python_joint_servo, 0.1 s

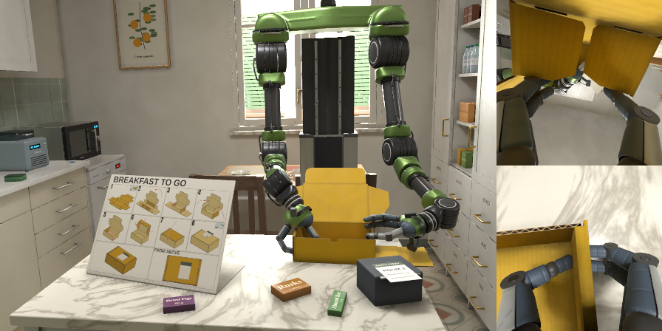R joints -8 2 87 41 -60 78, 586 -104 874, 50 -3 -87, -5 -100 0, 14, tips 0 -15 126, 12 16 128, -12 16 128. L joints 16 11 61 87 -67 164, 546 113 944, -5 -99 -12, 99 -4 -10, 75, tips 0 46 146, 12 -47 146, -12 -46 147. Torso joints 740. Base. Camera 1841 -28 1381, -97 -17 -18, -16 99 -4
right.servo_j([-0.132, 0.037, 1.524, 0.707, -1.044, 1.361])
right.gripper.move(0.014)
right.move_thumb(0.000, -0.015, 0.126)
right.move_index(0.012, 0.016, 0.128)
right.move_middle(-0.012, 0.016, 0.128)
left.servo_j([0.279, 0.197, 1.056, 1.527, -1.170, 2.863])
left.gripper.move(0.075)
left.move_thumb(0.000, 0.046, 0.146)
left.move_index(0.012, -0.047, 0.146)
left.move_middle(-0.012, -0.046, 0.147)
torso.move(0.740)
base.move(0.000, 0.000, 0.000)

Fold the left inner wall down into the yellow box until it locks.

right.servo_j([-0.134, 0.037, 1.521, 0.709, -1.043, 1.359])
right.gripper.move(0.000)
right.move_thumb(0.000, -0.003, 0.119)
right.move_index(0.012, 0.005, 0.124)
right.move_middle(-0.012, 0.005, 0.124)
left.servo_j([0.279, 0.199, 1.044, 1.533, -1.171, 2.850])
left.gripper.move(0.076)
left.move_thumb(0.000, 0.047, 0.146)
left.move_index(0.012, -0.046, 0.147)
